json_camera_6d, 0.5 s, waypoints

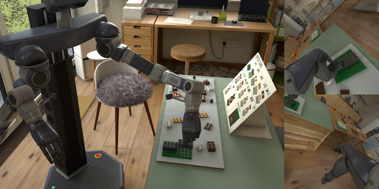R -331 215 1018, 0 86 52, 76 33 -55, 96, tips 15 -12 123, 21 106 124, 4 106 125, -13 107 122, -28 104 102. L 188 204 1174, 1 86 52, 17 -51 84, 15, tips 15 -27 124, 16 -68 125, 7 -45 63, -10 -42 56, -22 -42 51. Base. Camera 1601, 0 -86 -51
{"right": {"position": [-0.331, 0.215, 1.018], "rotation": [0.644, -0.396, 0.655, 0.765, 0.330, -0.553], "gripper": 0.096, "thumb": [0.015, -0.012, 0.123], "index": [0.021, 0.106, 0.124], "middle": [0.004, 0.106, 0.125], "ring": [-0.013, 0.107, 0.122], "little": [-0.028, 0.104, 0.102]}, "left": {"position": [0.188, 0.204, 1.174], "rotation": [-0.985, -0.081, 0.151, 0.172, -0.511, 0.842], "gripper": 0.015, "thumb": [0.015, -0.027, 0.124], "index": [0.016, -0.068, 0.125], "middle": [0.007, -0.045, 0.063], "ring": [-0.010, -0.042, 0.056], "little": [-0.022, -0.042, 0.051]}, "base": [0.000, 0.000, 0.000]}

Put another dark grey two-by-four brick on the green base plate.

{"right": {"position": [-0.331, 0.215, 1.018], "rotation": [0.644, -0.395, 0.655, 0.765, 0.331, -0.553], "gripper": 0.096, "thumb": [0.015, -0.012, 0.123], "index": [0.021, 0.106, 0.124], "middle": [0.004, 0.106, 0.125], "ring": [-0.013, 0.107, 0.122], "little": [-0.028, 0.104, 0.102]}, "left": {"position": [0.188, 0.221, 1.183], "rotation": [-0.987, -0.078, 0.144, 0.163, -0.513, 0.843], "gripper": 0.000, "thumb": [0.016, -0.042, 0.120], "index": [0.017, -0.053, 0.121], "middle": [0.007, -0.045, 0.063], "ring": [-0.010, -0.042, 0.056], "little": [-0.021, -0.041, 0.052]}, "base": [0.000, 0.000, 0.000]}
